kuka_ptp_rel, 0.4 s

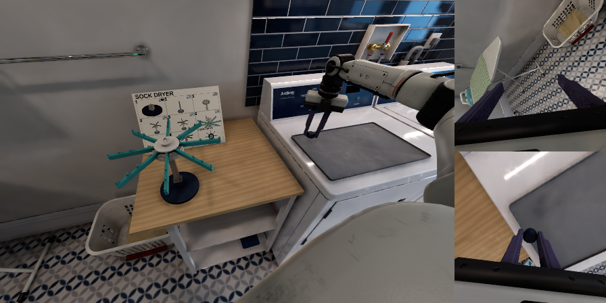R joints 103 73 -107 58 -85 88 39, 439 -637 82, 0 -1 -100, -82 -57 0, 32. L joints -17 54 60 129 -118 97 -50, 382 538 209, 68 20 -71, -51 -56 -65, 128. Torso joints 403. Base. Camera 141 -44 483, 64 -39 -67, -52 -85 0

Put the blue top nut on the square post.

R: PTP_REL {A1 7.42, A2 -2.19, A3 2.67, A4 8.08, A5 -1.46, A6 9.21, A7 -16.34}
R: GRIP(21.8)
L: PTP_REL {A1 -0.07, A2 -0.12, A3 -0.08, A4 0.03, A5 -0.11, A6 -0.11, A7 -0.05}
SET_torso({t1 0.9})
